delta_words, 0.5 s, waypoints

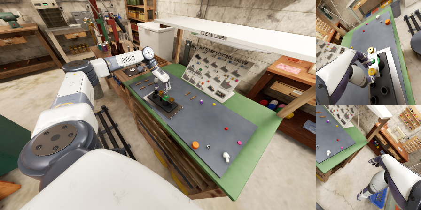R 420 207 -97, 0 100 0, 60 0 80, 96, tips 15 -12 123, 21 106 124, 4 106 125, -13 107 122, -28 104 102. L 23 429 530, 0 100 -1, -89 0 45, 30, tips 15 -24 124, 23 -70 125, 6 -69 125, -10 -41 65, -22 -39 59. Base. Head 37 47. Camera 1402, 0 73 68, 100 0 0

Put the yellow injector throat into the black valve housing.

R right 0 L right 40 up 11 near 1 cw 5 close 1t500500500i500500500m500500500r500501501l500500500 B500500500 E500500
